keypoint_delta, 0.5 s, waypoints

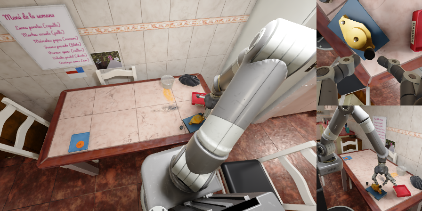R 337 760 486, 0 100 0, 38 0 92, 35, tips 0 -31 176, 30 122 159, 0 28 179, -30 124 157. Base. Camera 902, 0 82 58, 100 0 0

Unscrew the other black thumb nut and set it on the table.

R500520500498500497503500504t500500500i500503497m500500500r500500500
